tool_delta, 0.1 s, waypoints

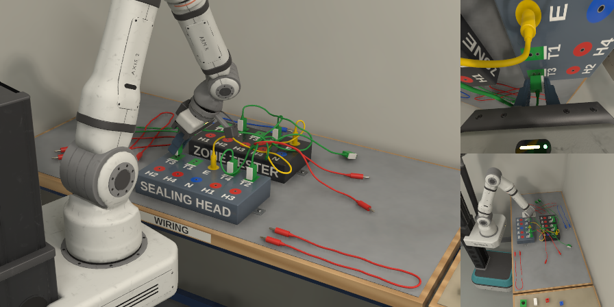R -109 726 1546, -46 84 27, -51 0 -86, 24. Base. Camera 805, 1 43 90, 100 -2 0

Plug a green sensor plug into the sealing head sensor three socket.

R503500505500500500477 B500500500
